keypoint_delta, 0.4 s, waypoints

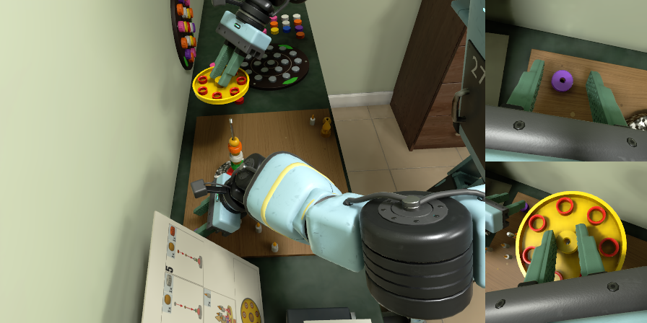R -84 438 604, -56 73 -39, -57 0 82, 23. L -149 640 370, -68 73 2, 3 0 100, 48. Base. Camera 1535, -6 77 64, 100 8 0

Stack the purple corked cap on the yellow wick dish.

R514504436487499518513499481 L493540502500500500500500500 B500500500
